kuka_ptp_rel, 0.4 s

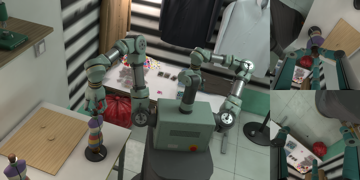R joints 116 29 -86 114 -101 117 138, 380 -96 169, 0 0 -100, 0 100 0, 142, tips 0 -82 147, 71 41 147, -71 41 147. L joints 154 7 39 114 -127 -101 -165, -48 437 313, 1 1 -100, -67 75 0, 20, tips 0 17 145, 13 -12 145, -19 -5 146. Torso joints 172. Base. Camera -988 294 1191, 79 -3 -62, 3 -100 8

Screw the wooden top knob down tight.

L: PTP_REL {A1 0.05, A2 -0.06, A3 -0.03, A4 0.04, A5 -0.09, A6 0.06, A7 -0.32}
L: GRIP(6.2)
L: SET_thumb({thumb_x 0.0, thumb_y 14.3, thumb_z 9.5})
L: SET_index({index_x 17.5, index_y -14.6, index_z 15.2})
L: SET_middle({middle_x -24.6, middle_y -8.1, middle_z 18.5})
